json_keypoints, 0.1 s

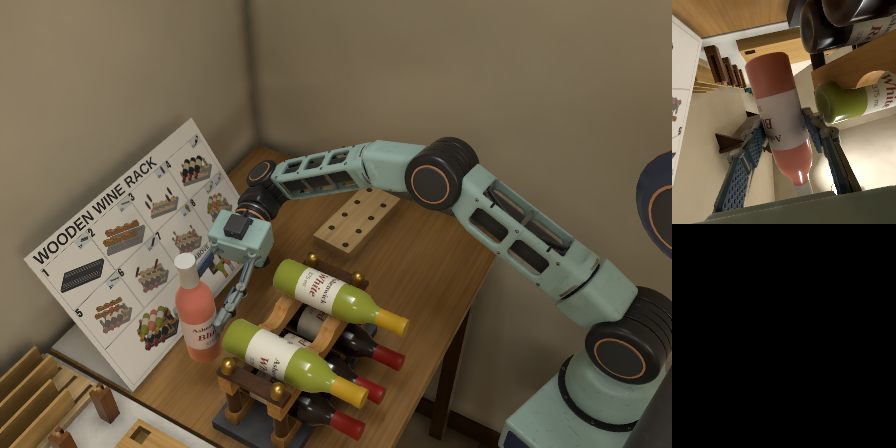R 520 428 177, -49 86 -15, -87 -49 -2, 57. Base. Camera -145 724 1070, 53 -47 -71, -65 -76 0
{"arm": {"points": [577.9, 324.3, 195.1, 552.9, 446.6, 177.8, 486.2, 408.7, 176.4]}, "base": [0.0, 0.0, 0.000]}

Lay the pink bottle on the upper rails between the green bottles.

{"arm": {"points": [580.7, 329.1, 242.7, 545.0, 444.2, 211.5, 490.5, 407.1, 206.9]}, "base": [-0.1, 0.2, 0.000]}
